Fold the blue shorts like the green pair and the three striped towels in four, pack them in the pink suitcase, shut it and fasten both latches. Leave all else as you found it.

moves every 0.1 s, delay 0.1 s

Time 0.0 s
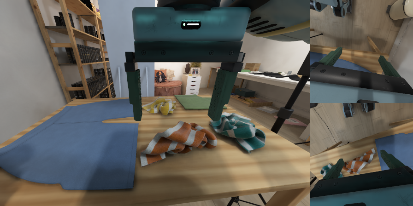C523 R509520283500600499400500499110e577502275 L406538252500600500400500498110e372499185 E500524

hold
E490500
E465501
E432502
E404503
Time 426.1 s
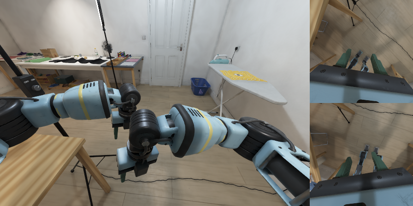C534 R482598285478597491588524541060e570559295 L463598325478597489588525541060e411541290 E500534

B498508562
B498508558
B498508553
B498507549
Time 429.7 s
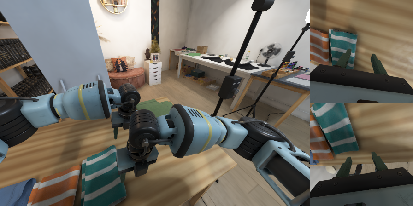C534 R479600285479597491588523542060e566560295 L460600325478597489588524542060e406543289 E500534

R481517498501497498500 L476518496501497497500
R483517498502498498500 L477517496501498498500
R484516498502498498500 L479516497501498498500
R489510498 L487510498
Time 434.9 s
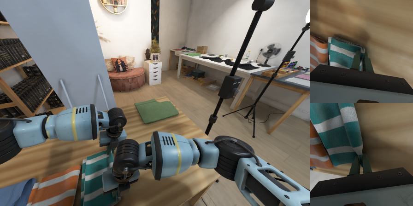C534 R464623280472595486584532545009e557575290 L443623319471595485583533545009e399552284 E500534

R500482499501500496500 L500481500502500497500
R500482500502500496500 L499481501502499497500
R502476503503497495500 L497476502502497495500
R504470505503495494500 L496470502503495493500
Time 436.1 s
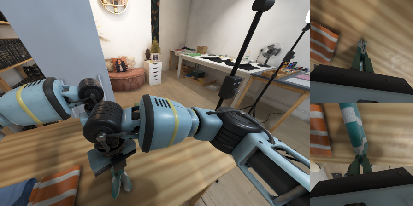C534 R474590287495600496576507564009e555550296 L444591321494600494576509564009e389539278 E500534

R531487511501490499500 L519487502501489499500
R530487511501490499500 L519487501501490499500
R530487512501490498500e527481500 L519487501501490499500
R530487512501490498500e527477499 L519487502502490499500
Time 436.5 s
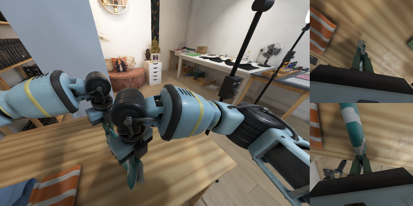C534 R485585292496600496568506573009e564547296 L452586322496600494567507574009e392537281 E500534

R529487512500490499500e527484498 L520487501502490499500
R530488512500490499500e525492497 L520488501501490500500
R530487513501490498500e525484495 L520487501501490500500
R528487513501489499500e524482494 L520487500501489499500
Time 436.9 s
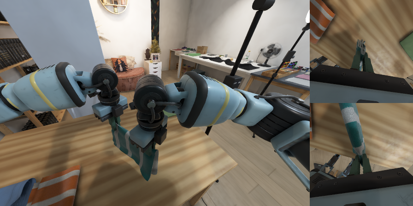C534 R499579298498600497555504583009e578538295 L461579323497600496555505584009e400533284 E500534

R524490513500488500500e522488494 L515491498501488500500
R521495513499487500500e516499496 L511496496499487501500
R519496514499487500500 L510496496499487501500
R518498514498487500500 L509498496499486500500
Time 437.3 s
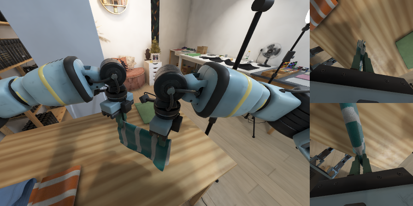C534 R509575304498600497540504592009e586536293 L468576322498600495539505592009e404531286 E500534

R517496514499486500500e511494496 L510496495499486500500
R517496514499486499500e511488495 L510496495499487501500
R517496515499486499500e511491495 L511496495499487501500
R517496515499487500500 L512497494499486500500
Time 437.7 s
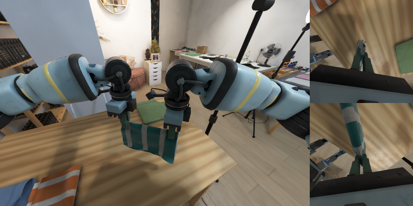C534 R516574309499600495523506597009e590534291 L472574320498600494523507597009e406530287 E500534

R516497515498487500500 L512498494498486500500
R514497514498487500500e504495498 L511498495498487500500
R509498508 L507498497499492500500
R503499502500497500500
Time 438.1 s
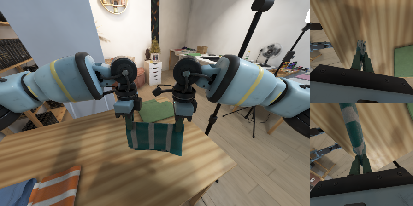C534 R522573316500600492505508600009e593533290 L477573318500600491504509600009e410529288 E500534

hold
hold
hold
hold
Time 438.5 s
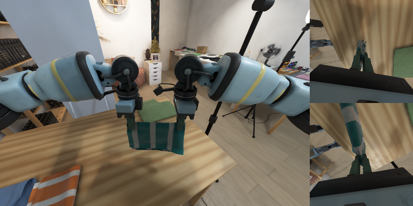C534 R523572316500600492502508600009e593532290 L478573317500600491502509600009e410529288 E500534

hold
hold
hold
hold
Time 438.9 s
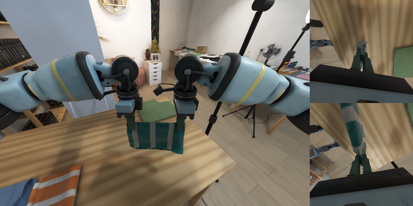C534 R523572316500600492502508600009e593532290 L478573317500600491502509600009e410529288 E500534

hold
hold
hold
hold
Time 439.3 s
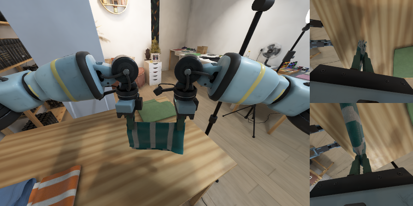C534 R523572316500600492502508600009e593532290 L478573317500600491502509600009e410529288 E500534

hold
hold
hold
hold
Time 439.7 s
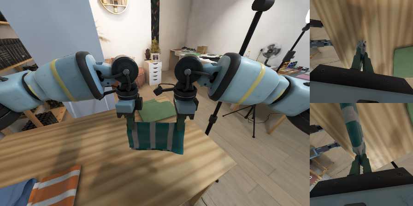C534 R523572316500600492502508600009e593532290 L478573317500600491502509600009e410529288 E500534

hold
hold
hold
hold
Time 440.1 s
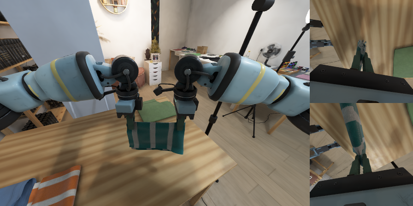C534 R523572316500600492502508600009e593532290 L478573317500600491502509600009e410529288 E500534

hold
hold
hold
hold
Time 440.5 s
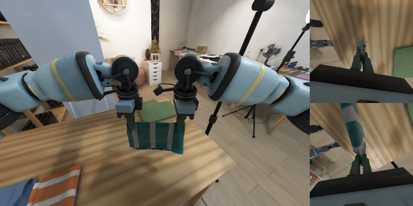C534 R523572316500600492502508600009e593532290 L478573317500600491502509600009e410529288 E500534

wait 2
B499500499
B492496495
B479490486
B465484477
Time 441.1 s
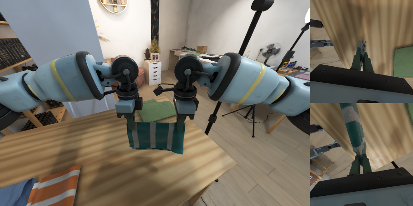C534 R523572316500600491503509600009e595532287 L478573317500600490502510600009e412529286 E500535

B455480470
R502498497 B453479469
B460482473
B473488481
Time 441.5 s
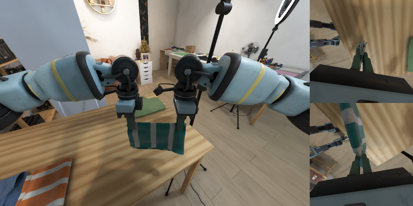C534 R523572316500600492502508600009e593532291 L477573318500600491501509600009e410529289 E500534

B488495492
B499499497
B502500495
B501499489
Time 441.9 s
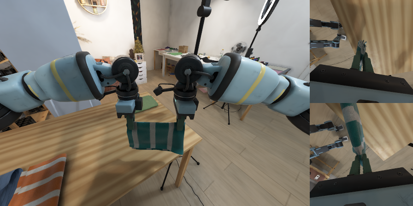C534 R523572316500600492502508600009e594532290 L478573317500600491501509600009e411529289 E500534

B500497484
B500495480
B499494476
B499494471
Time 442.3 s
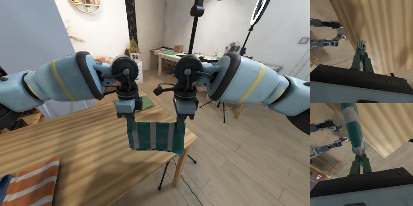C534 R523572316500600492502508600009e593532290 L478573317500600491501509600009e410529289 E500534

B499493466
B499492462
B499491458
B500490455
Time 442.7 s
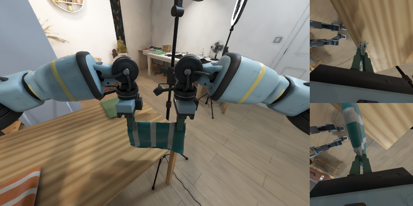C534 R523572316500600492502508600009e595532289 L478573317500600491501509600009e412529290 E500534

B500489451
B499489447
B498488442
B499487439
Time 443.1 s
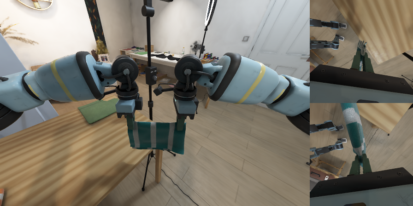C534 R523572316500600492502508600009e596532288 L478573317500600491501509600009e413529290 E500534

B499487437
B499486434
B498485430
B498484427
